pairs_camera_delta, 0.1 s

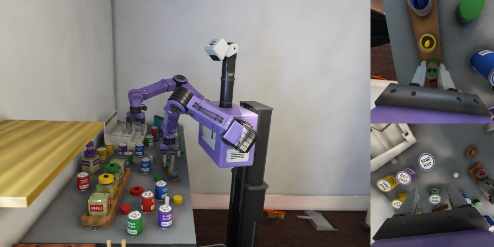R -285 54 1545, -3 97 26, 96 10 -26, 70. L -89 222 1451, -3 96 27, -100 -4 3, 31. Base. Camera 627, 4 -96 -26

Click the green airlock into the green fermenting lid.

R: position x=+8 y=-1 z=+18 rotation rx=+0.2 ry=-5.8 rz=-1.6 grip=-38 | L: position x=+1 y=-10 z=-3 grip=-10 | base forward=+0 left=+0 turn_left=+0.0
